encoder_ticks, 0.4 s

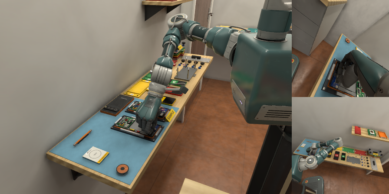R joints 99 55 -124 133 58 -32 24, 373 -53 818, 2 -1 -100, 40 92 0, 0, tips 17 37 106, 19 52 108, 6 43 74, -10 40 66, -22 39 59. Torso joints 623. Base. Camera 332 595 1325, 8 -87 -48, -100 -9 0
3173,2676,634,3561,2709,1682,2318,0,17,37,106,19,52,108,6,43,74,-10,40,66,-22,39,59,623,0,0,2048

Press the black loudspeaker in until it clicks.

3151,2674,640,3553,2693,1681,2319,0,17,42,106,19,51,107,6,43,74,-10,40,66,-21,39,60,623,0,0,2048
